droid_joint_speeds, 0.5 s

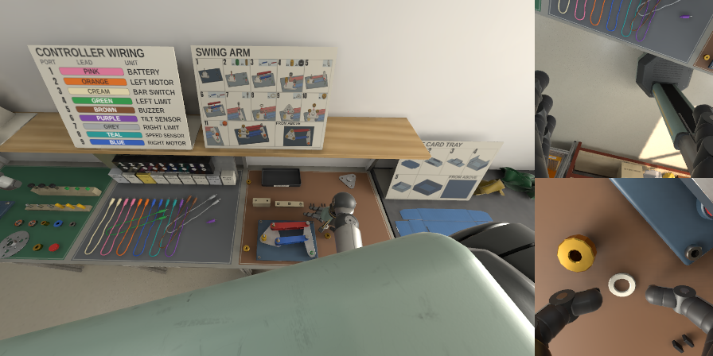R joints -17 -6 21 108 -2 -90 -56, 333 -341 811, 0 0 -100, 81 58 0, 35, tips 0 -27 129, 23 102 129, 0 26 131, -23 101 131. L joints 9 139 6 117 -77 50 -148, 361 428 1380, 0 0 -100, 0 -100 0, 126, tips 0 76 145, 23 -74 147, 0 -74 147, -23 -74 147. Torso joints 901. Base. Head -13 56. Camera 121 -14 1615, 54 -13 -83, -22 -97 0

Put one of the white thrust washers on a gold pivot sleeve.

[0.01, 0.00, 0.00, -0.03, 0.00, 0.02, 0.00, 0.72, 0.000, 0.000, 0.000, 0.000, 0.000, 0.000, 0.000, 0.000, 0.000, 0.000, 0.000, 0.000, 0.00, 0.00, 0.00, 0.00, 0.00, 0.00, 0.00, 0.00, 0.000, 0.000, 0.000, 0.000, 0.000, 0.000, 0.000, 0.000, 0.000, 0.000, 0.000, 0.000, 0.000, 0.000, 0.000, 0.000, 0.00, 0.00]
